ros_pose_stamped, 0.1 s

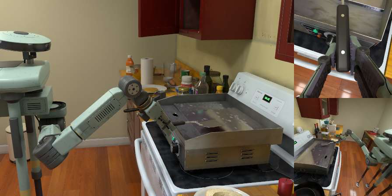R 695 -297 184, 62 19 -76, 29 -96 0, 19. Base. Camera 404 -1396 627, 18 95 -27, 98 -19 0
pose: {position: {x: 0.6955, y: -0.2971, z: 0.1842}, orientation: {x: -0.928, y: -0.138, z: -0.341, w: 0.052}}
gripper: {position: 0.0191}
base: {forward: 0.0000, left: 0.0000, turn_left: 0.000}

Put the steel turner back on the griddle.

pose: {position: {x: 0.7034, y: -0.2972, z: 0.1615}, orientation: {x: -0.919, y: -0.158, z: -0.356, w: 0.059}}
gripper: {position: 0.0002}
base: {forward: -0.0001, left: -0.0001, turn_left: 0.000}
